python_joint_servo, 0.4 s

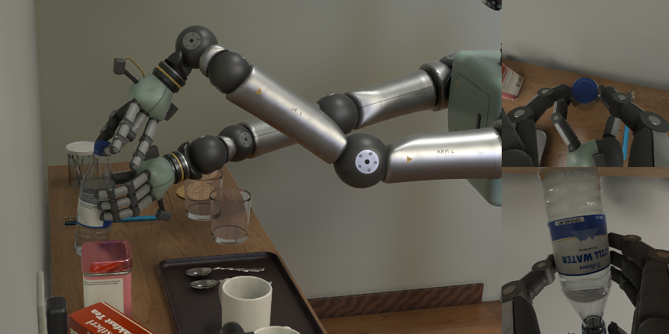R joints 78 -15 -67 27 -5 -15 -26, 891 202 113, 86 47 -19, -48 88 1, 52, tips 0 -38 145, 23 31 146, 0 32 146, -23 32 146. L joints 80 3 -17 50 -21 -86 134, 873 198 216, 68 19 -71, 27 -96 0, 38, tips 0 29 145, 23 -103 129, 0 -27 146, -23 -102 129. Torso joints 514. Camera 771 1621 700, -10 -93 -35, -99 10 3
right.servo_j([1.364, -0.263, -1.174, 0.473, -0.092, -0.267, -0.458])
right.gripper.move(0.052)
right.move_thumb(0.000, -0.038, 0.145)
right.move_index(0.023, 0.031, 0.146)
right.move_middle(0.000, 0.032, 0.146)
right.move_ring(-0.023, 0.032, 0.146)
left.servo_j([1.400, 0.047, -0.299, 0.874, -0.372, -1.509, 2.347])
left.gripper.move(0.038)
left.move_thumb(0.000, 0.029, 0.145)
left.move_index(0.023, -0.103, 0.129)
left.move_middle(0.000, -0.027, 0.146)
left.move_ring(-0.023, -0.102, 0.129)
torso.move(0.514)

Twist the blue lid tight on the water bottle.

right.gripper.move(0.037)
right.move_thumb(0.000, -0.017, 0.141)
right.move_index(0.023, 0.020, 0.143)
right.move_middle(0.000, 0.019, 0.144)
right.move_ring(-0.023, 0.018, 0.143)
left.servo_j([1.440, 0.035, -0.346, 0.806, -0.319, -1.523, 2.376])
left.gripper.move(0.014)
left.move_thumb(0.000, 0.021, 0.145)
left.move_middle(0.000, -0.019, 0.146)
left.move_ring(-0.023, -0.103, 0.129)
